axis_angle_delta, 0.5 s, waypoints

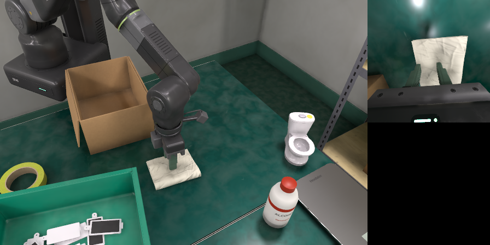R 253 606 764, 0 0 -100, 70 71 0, 35. Camera 726 874 1434, -65 -31 -70, -43 90 0

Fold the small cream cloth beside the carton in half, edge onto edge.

position: -0.9 -0.8 -0.1; rotation: -0.46 0.82 0.33 0.1; gripper: 4.4
